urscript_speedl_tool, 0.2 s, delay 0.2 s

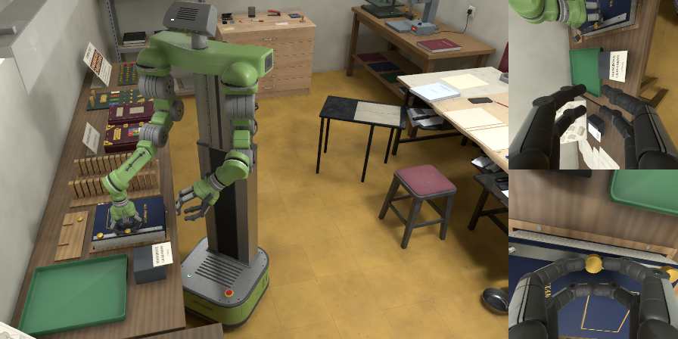R -526 1162 1203, -2 100 4, -91 0 -41, 19, tips 19 -16 131, 18 19 131, -18 6 126, -18 -6 126. L -252 930 1050, -73 67 -13, 66 75 12, 20, tips 18 18 147, 18 -18 146, -18 -18 146, -18 18 147. Base. Camera 1208, -1 58 81, 100 1 0

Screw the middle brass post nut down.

speedl(in_tool([0.008, -0.034, 0.000, 0.11, -0.01, 1.99]), a=5) # right
rq_move(247) # right
set_thumb([0.001, -0.005, -0.001]) # right
set_index([0.000, 0.006, 0.000]) # right
set_middle([0.000, 0.006, 0.000]) # right
set_ring([0.000, 0.000, 0.000]) # right
speedl(in_tool([0.000, 0.000, 0.000, 0.00, 0.00, 0.00]), a=5) # left
rq_move(215) # left
set_thumb([0.000, 0.000, 0.000]) # left
set_index([0.000, 0.000, 0.000]) # left
set_middle([0.000, 0.000, 0.000]) # left
set_ring([0.000, 0.000, 0.000]) # left
set_base([0.000, 0.000, 0.00])
